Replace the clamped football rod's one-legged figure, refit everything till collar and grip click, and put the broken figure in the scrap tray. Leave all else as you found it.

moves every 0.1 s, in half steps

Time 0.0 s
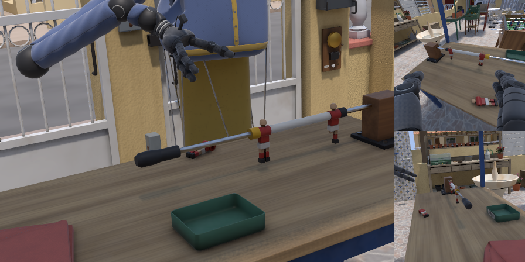C518 R506582658570548447435513425152t500408677i515590678m485590678e351584732

R501498502t500501500i500499500m500499500
R498500489504506499500t500509500i500491500m500491500
R490502465513516497500t500512500i500488500m500488500
R481504440520528492500t500511500i500489500m500489500
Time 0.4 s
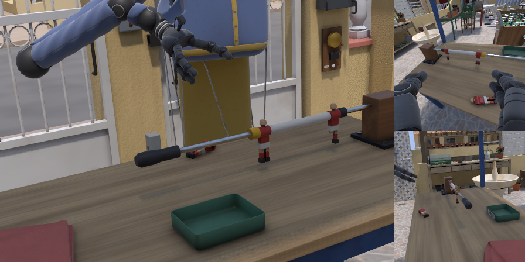C518 R504583652567550445429519432139t500418677i515580679m485580679e351584730

R475508420527538492500t500509499i500490499m500490499
R472510409531542491500t500507499i500489499m500489499
R470508407533544491500t500506500i500489500m500489500
R468508406533546491500t500506500i500488500m500488500
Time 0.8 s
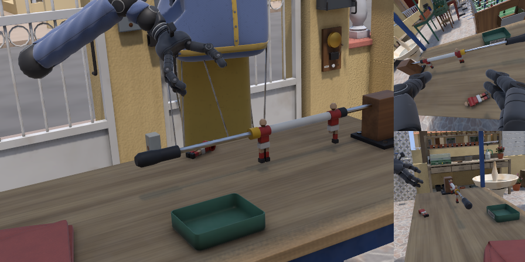C518 R497586632553559439415539463118t500427677i515567678m485567678e358582719

R470508407533546491500t500507500i500488500m500488500
R469508404533544491500t500508500i500488500m500488500
R470506407531544491500t500508500i500488500m500488500
R470508407531544491500t500509500i500488500m500488500
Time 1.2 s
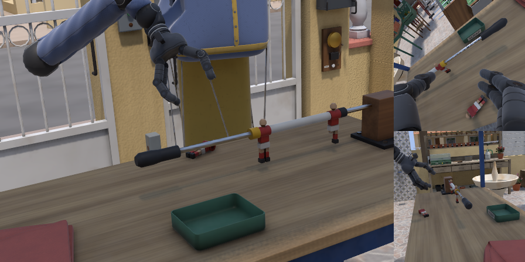C518 R489588611539570440414551503094t500436677i515553678m485553678e367577704

R469508404533546491500t500509500i500490500m500490500
R468508406532544493500t500509500i500495500m500495500e542448432
R471506411530542493500t500509500i500496500m500496500e527424438
R469504411528542492500t500510500i500498500m500498500e521410443
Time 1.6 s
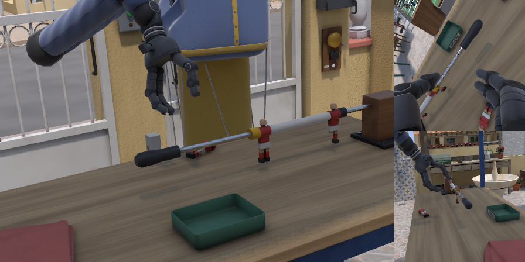C518 R482591590527581448425552542076t500447677i515545678m485545678e376566689

R469506411530542493500t500502500i500497500m500497500e525408444
R468506406531544491500t500515498i500487498m500487498e538414443
R470506407531542491500t500502500i500499500m500499500e546420445
R474504418527536492500t500517498i500490499m500490499e546430453
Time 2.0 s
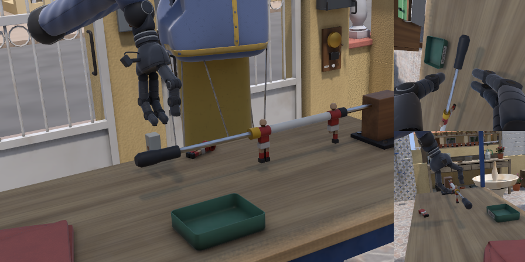C518 R475594572519589460445544571058t500457676i515538677m485538677e384546677

R479502440520528494500t500497501i500506501m500506501e541450464
R486500464511520496500e528470478
R497498487t500493501
hold
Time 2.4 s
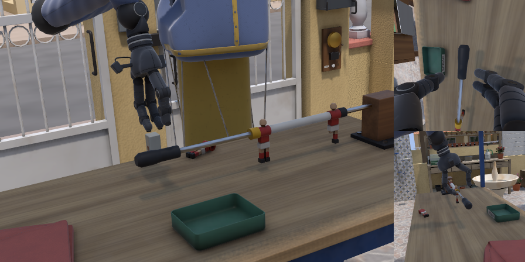C518 R472595562517593467458538583065t500455677i515543678m485543678e390538671

Ri500502500m500502500
hold
hold
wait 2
R503494505
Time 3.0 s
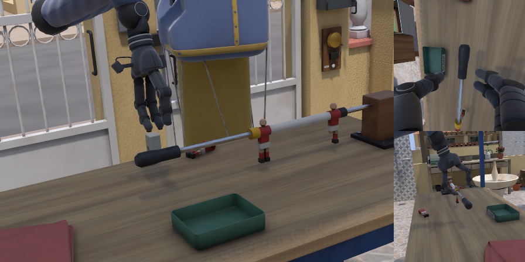C518 R472595563517593466458538582067t500455677i515544678m485544678e390539671

R505494505
hold
hold
R504524499t500502500i500498500m500498500e498492500
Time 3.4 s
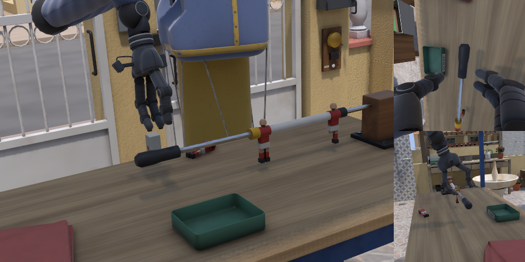C518 R472595563517592466458538582067t500455677i515544678m485544678e390539671

R508552494502500500500t500505500i500495500m500495500e499478498
R509568488e503478495
R511570486500502500500t500505500i500495500m500495500e508488494
R511556490t500505500i500495500m500495500e507504497
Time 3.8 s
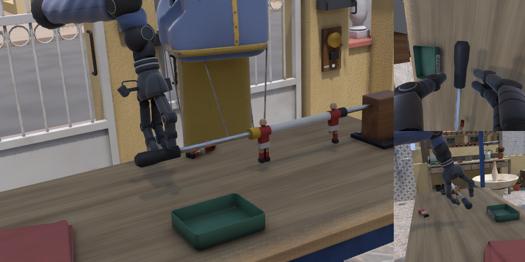C518 R474611560516593467458537583056t500460677i515539678m485539678e390534670

R506536493t500505500i500495500m500495500
R505516497t500506499i500496499m500496499
R504504501t500517495i500487497m500487497
Rt500501500i500499500m500499500
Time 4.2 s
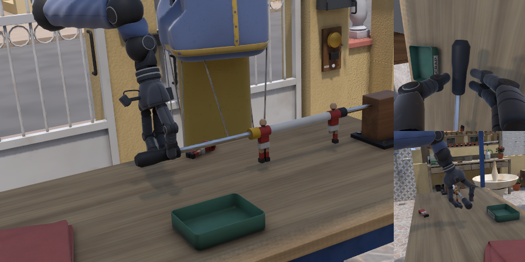C518 R475614559516593467459537583036t500472674i515530677m485530677e391535670

Rt500496501i500501501m500501501
hold
hold
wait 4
R501494502
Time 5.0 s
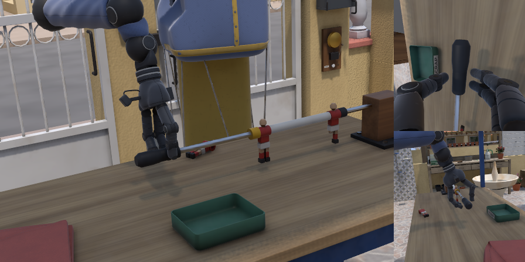C518 R475614559517593467459537583047t500465677i515533678m485533678e391535670

hold
hold
hold
R501494502t500508500i500491500m500491500
Rt500512500i500488500m500488500
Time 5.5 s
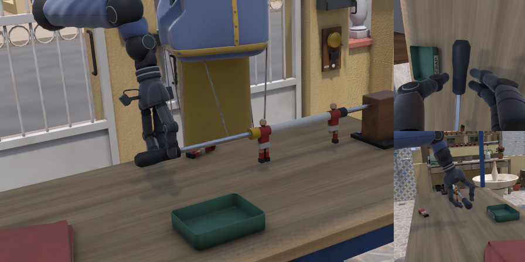C518 R475614558517593467459537583040t500468677i515530678m485530678e391535670

R501494504t500512500i500488500m500488500
Rt500501500i500499500m500499500
Rt500510496i500492497m500492497
Rt500526488i500480492m500480492
Rt500539479i500469486m500468486
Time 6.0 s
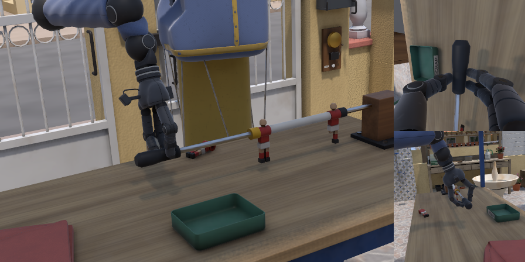C518 R475614559517593467459537583026t500475676i515524678m485524678e391535670

R500494502t500538479i500469486m500469486
R494494499t500539479i500468486m500468486
R487492495
R478492491
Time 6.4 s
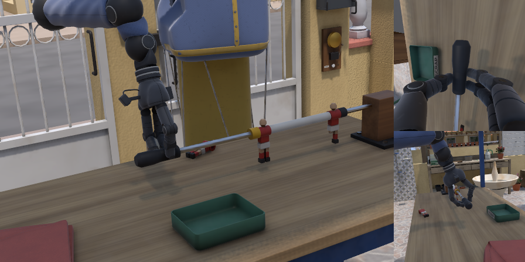C518 R474614558516593467458537583023t500477675i515523677m485523678e391535670

R474496490m500467485
R464494486498500500500
R455494479
R455494481
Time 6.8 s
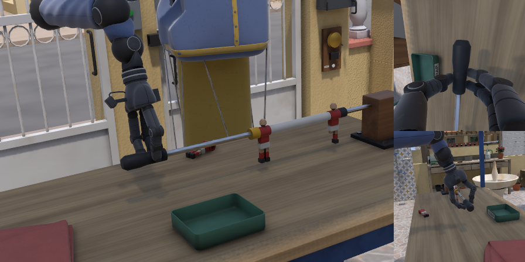C518 R467614555517593467459537583023t500477675i515523678m485523678e389535671

R464494486
R481496492
R496498499
hold
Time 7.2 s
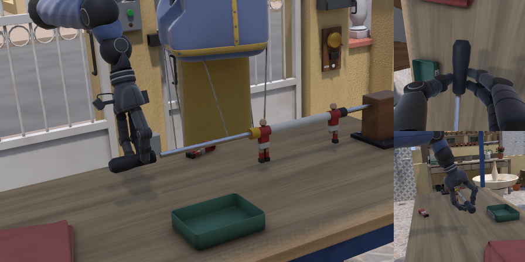C518 R460614551517593467459537583023t500478675i515523678m485523678e388534672

hold
R491504522502500500500t500535481i500469486m500469486
R477512544505500503500t500530486i500473489m500473489
R465518562511500507500t500525489i500477491m500477491
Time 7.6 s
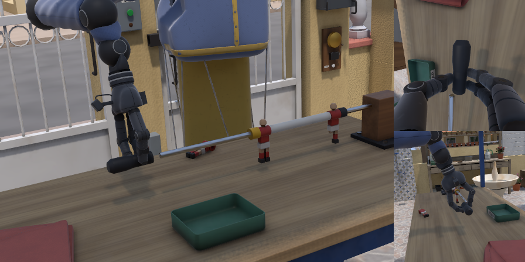C518 R458616556516594468458535584023t500477675i515523678m485523678e385535674

R461522573512500509500t500523491i500479492m500479492
R457528578514500509500t500521492i500480493m500480493e466484523
R454530582514500509500t500520492i500482493m500481493e464460521
R452526581514500509500t500519493i500483494m500483494e466462521
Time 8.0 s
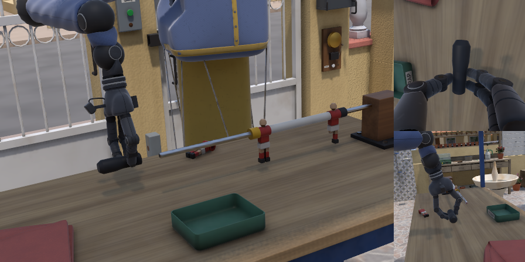C518 R448622573509597477456525587024t500477675i515523678m485523678e376531679

R455528580517500508500t500518493e476462515
R461530569517500508500i500484494m500484494e488468507
R468532556514500509500e498474501
R478540540513500507500t500517494i500484495e508488494
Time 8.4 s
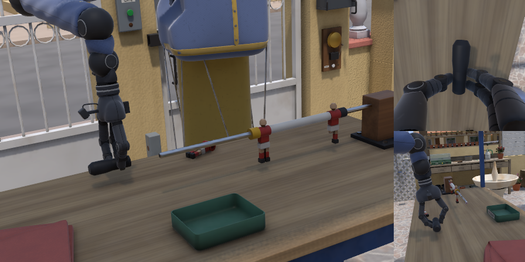C518 R439630588503599487455513589024t500476676i515523678m485523678e371523683

R489542522509500504500e512510491
R496534509505500503500
R499518504503500503500m500485495
R501502502
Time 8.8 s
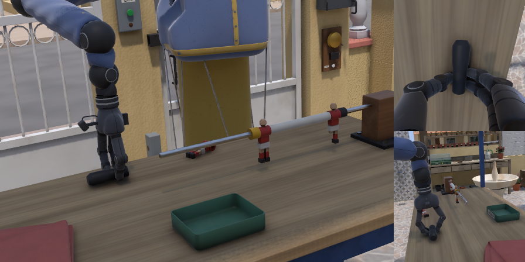C518 R437638591501600492455508589025t500476676i515523678m485523678e373525681

R503498503
hold
hold
hold
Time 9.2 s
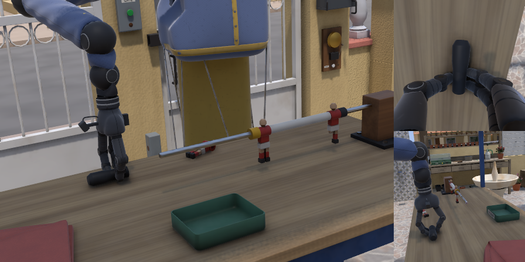C518 R437638591501600492455507589025t500476676i515523678m485523678e373525681

R502500500
R501504502
R501506502
R501496502
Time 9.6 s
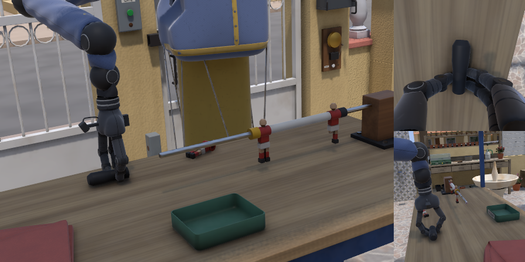C518 R437639591501600492455507589025t500476676i515523678m485523678e374525681

hold
hold
hold
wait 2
R501496502t500510497i500491497m500491497
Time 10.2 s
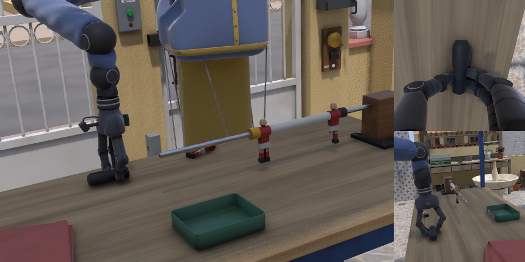C518 R437639591501600492455507589025t500476676i515523678m485523678e374525681

Rt500502500i500498500m500498500
Rt500499500i500501500m500501500
R501496502t500498500i500503500m500503500
Rt500497500i500504500m500504500
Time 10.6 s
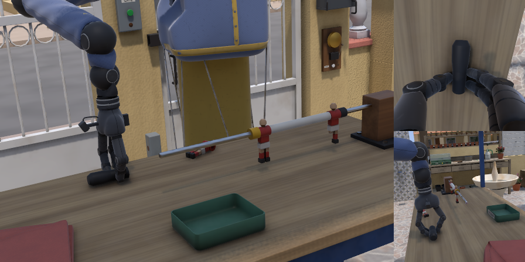C518 R437638591501600492455507589029t500474676i515525678m485525678e374525681

R501492502t500494500i500507500m500507500
R505472503t500489500i500511500m500511500e503482497
R513452505e505460495
R534446506498500500500e511462490
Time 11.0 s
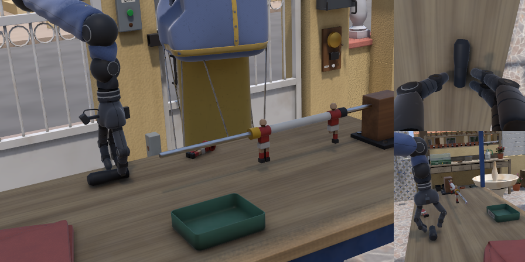C518 R438634591501600492455507589048t500464676i515534678m485535678e374520681

R556452505497500497500t500497500e513480487
R580462502495500497500e523492481
R592468501493500496500e530496476
R600468503493500496500
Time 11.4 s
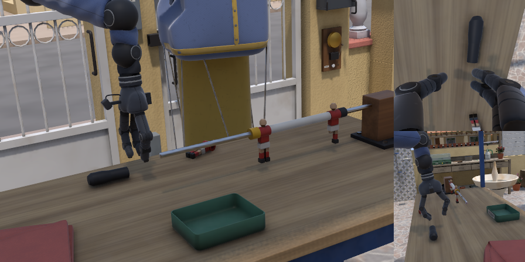C518 R457624591504599487455513589053t500462676i515537678m485537678e378517677

R604466502493500494500
R604470504493500494500
R602466501493500496500
R604466502493500496500e550490471
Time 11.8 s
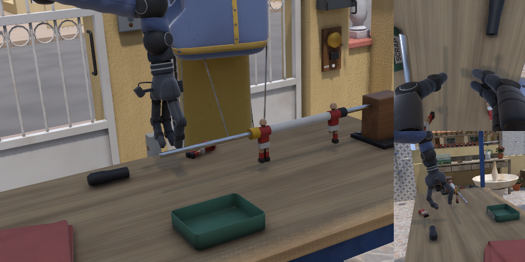C518 R480617591507598482456519588053t500462676i515537678m485537678e388516671

R606468502493500494500e552490471
R602468501493500494500
R602464501493500496500
R602470503493500496500
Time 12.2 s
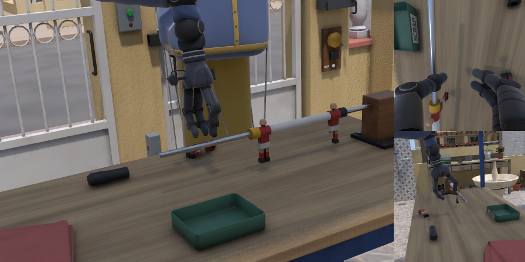C518 R499612591510597477457525587053t500462676i515537678m485537678e400513665

R604468502493500494500
R598472502493500494500
R590478502493498496500e554496480
R579496496493498496500e552506481
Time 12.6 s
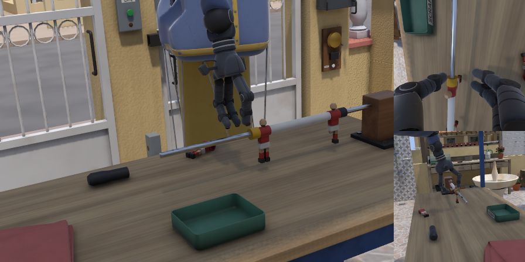C518 R521606590513595473457530585053t500462676i515537678m485537678e413511659

R566518489493500494500e545520484
R542536487495500495500
R519536488495500497500
R504524493
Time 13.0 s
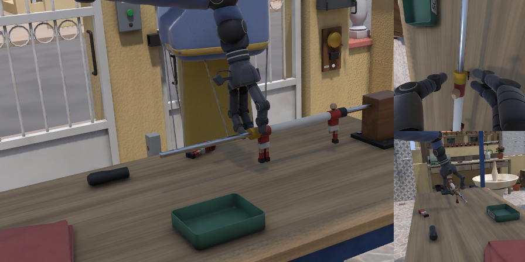C518 R531613587516594469458535584053t500462676i515537678m485537678e420516657

hold
hold
hold
hold
hold
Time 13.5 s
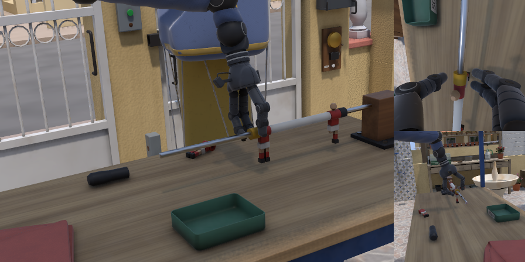C518 R531614587516594468458535584053t500462676i515537678m485537678e420517657

hold
hold
R500496502t500504500i500495500m500495500
R497498503t500512500i500487500m500488500
Rm500488500
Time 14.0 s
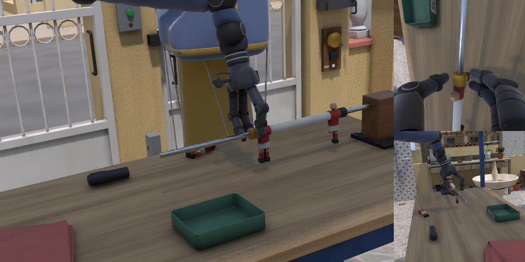C518 R530614587516594468458535584039t500468676i515530678m485530678e419517657

R500498502t500512500i500487500m500487500
Rt500508500i500497500m500493500
Rt500510497i500491497m500492497
Rt500524489i500480492m500481492
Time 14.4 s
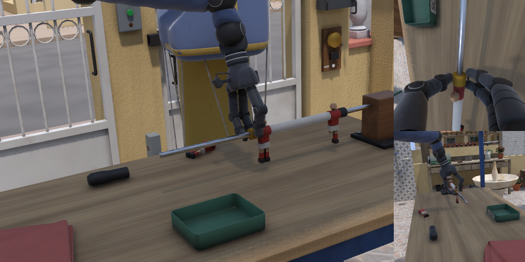C518 R530614587516594468458535584024t500476676i515523678m485523678e419517657

R500498502t500537479i500469486m500470486
R492496498t500539478i500468485m500469486
R481494494t500539478i500467485m500468485
R462494485
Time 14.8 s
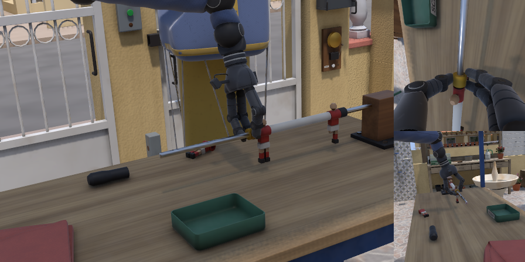C518 R529614586516594469458535584021t500478675i515522677m485522677e418517657

R452494479
R450494478
R454496479
R472496489
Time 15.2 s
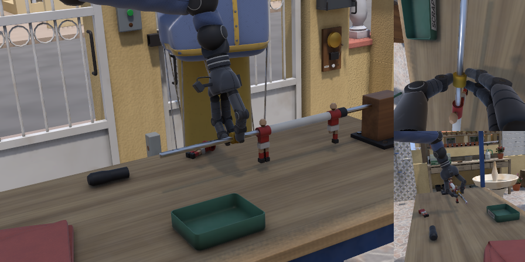C518 R517614580516594469458535584021t500478675i515522677m485522677e411517660

R492494500
hold
hold
R476496490t500534482i500471488m500472488
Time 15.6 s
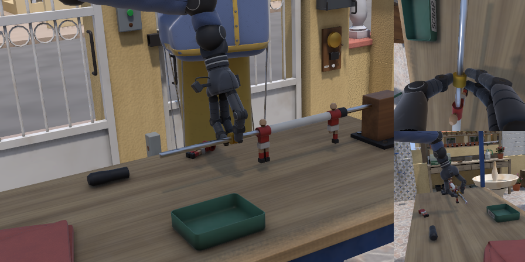C518 R517614580516594469458535584021t500478675i515522677m485522677e411517660

R448496476t500529486i500475490m500476490
R424494466t500525489i500478492m500479492e461496516
R411496459t500523490i500480492m500480493
R400496452t500521491i500481493m500482493
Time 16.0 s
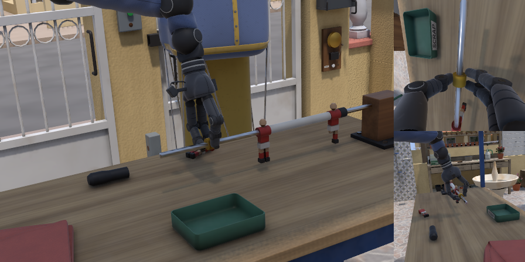C518 R502614572516594469458535584022t500477675i515522678m485522677e403516663

R402496453502500500500t500520492i500482494m500483494
R404496453i500483494m500484494
R404496453t500519493m500484495
R402496453500500502500m500485495
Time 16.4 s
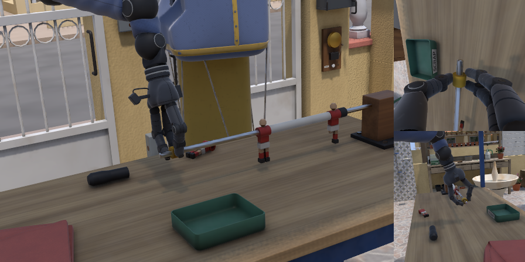C518 R477614560516594470458534584023t500477676i515522678m485522678e395516667

R408496456t500518493i500484495e484496509
R421496461
R438496475500500502500i500485495
R461502501501500502500m500486495
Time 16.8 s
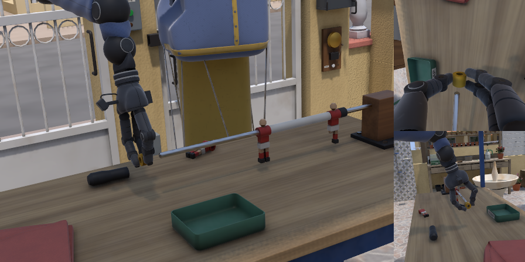C518 R462614553515594471458533584023t500477676i515522678m485522678e391515669

R479508530505500503500
R488518561509500506500
R493524583511500507500
R498528598513500507500
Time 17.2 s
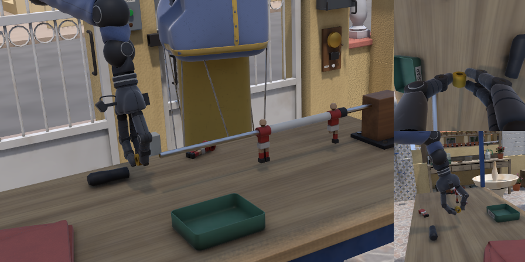C518 R458619567512597477456526586023t500477676i515522678m485522678e386516672

R497530602515500508500
R498532606517500508500e481508512
R499532602517500508500e484504509
R501534595517500508500
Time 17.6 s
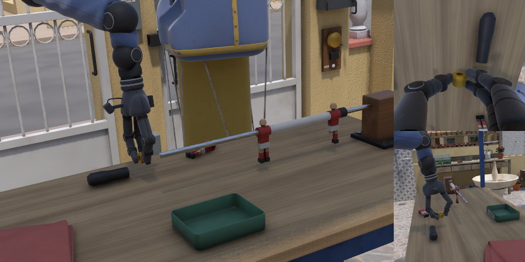C518 R457627589506599487455514588023t500477676i515522678m485522678e380517676

R499536582517500508500
R499544559513500505500
R500548537509500504500
R500540516507500504500
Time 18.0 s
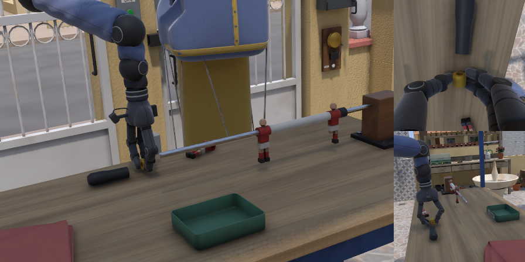C518 R456636600502600494455506589023t500477676i515522678m485522678e379521676

R503524507
R503508503502500500500
hold
hold
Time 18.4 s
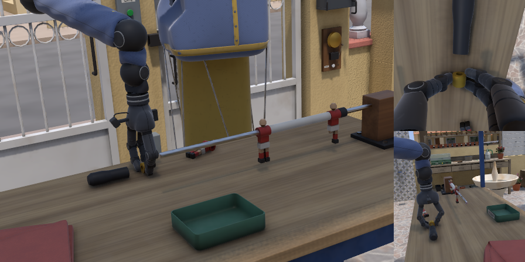C518 R456639600501600497455503589022t500476676i515521677m485521677e381523675

R504502501t500509497i500493498m500493498
R504500501t500501500i500500501m500500501
R503500503t500499500i500501500m500501500
Rt500498500i500503500m500503500
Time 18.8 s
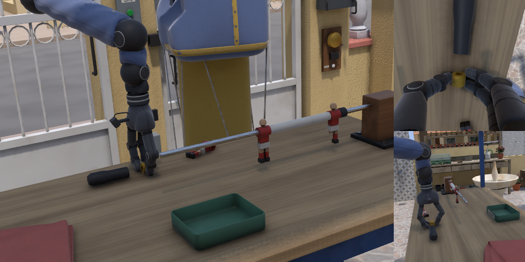C518 R456639600501600497455503589026t500474677i515522677m485522677e381523675

Rt500497499i500504500m500504500
R503496503t500493500i500511501m500510501e503496497
R505474503t500488500i500516501m500516501e503468497
R512452501498500500500t500491500i500517501m500517501e510438494
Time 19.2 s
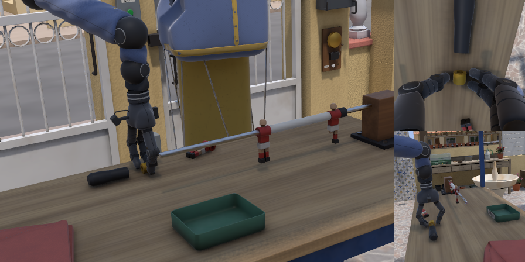C518 R457636600502600497455504589046t500465676i515533678m485533678e382519675

R533444501496500499500t500495500i500507500m500507500e519438490
R556448499495500497500i500501500m500501500e524458487
R577456495493500496500i500498500m500498500
R593458489491500496500m500498500
